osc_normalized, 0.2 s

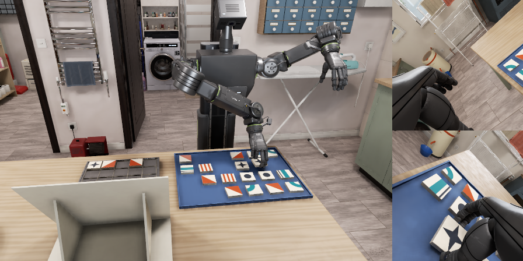R 467 68 891, 0 0 -100, 100 6 0, 46, tips 13 10 105, 20 68 105, 5 68 105, -8 33 50, -18 33 45. L 417 325 1187, 0 0 -100, -100 -1 0, 81, tips 13 10 103, 18 -89 104, 3 -90 105, -11 -90 102, -24 -88 86. Base. Camera 1355 -296 1475, -89 11 -44, 12 99 0

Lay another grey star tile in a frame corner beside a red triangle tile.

[0.047, -0.201, 0.106, 0.000, 0.000, 0.000, 0.23, 0.000, 0.000, 0.000, 0.000, 0.000, 0.000, 0.000, 0.000, 0.000, 0.000, -0.001, -0.007, -0.001, 0.007, -0.010, 0.000, 0.000, 0.000, 0.000, 0.000, 0.000, -1.00, 0.000, 0.000, 0.000, 0.000, 0.000, 0.000, 0.000, 0.000, 0.000, 0.000, 0.000, 0.000, 0.000, 0.000, 0.000, 0.000, 0.000, 0.000]
